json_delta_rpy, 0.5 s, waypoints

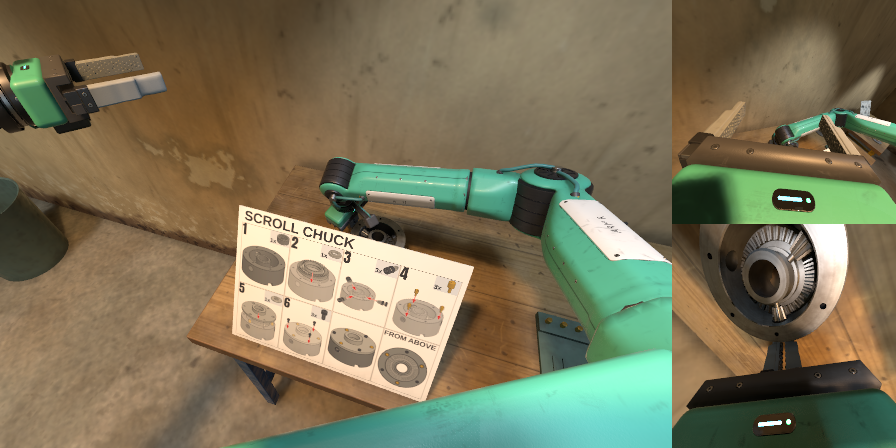R 653 -163 47, 18 -23 -96, -58 76 -29, 5. L 577 151 508, 43 -90 -7, -89 -44 14, 110. Base. Camera 132 -14 690, 63 -13 -77, -19 -98 0

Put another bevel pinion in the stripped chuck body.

{"right": {"position": {"x": 0.0, "y": 0.0, "z": 12.0}, "rotation": {"roll": 0.3, "pitch": -0.5, "yaw": -3.0}, "grip": 0.07}, "left": {"position": {"x": 0.0, "y": -0.6, "z": 0.1}, "rotation": {"roll": 0.1, "pitch": 0.0, "yaw": 0.0}}}
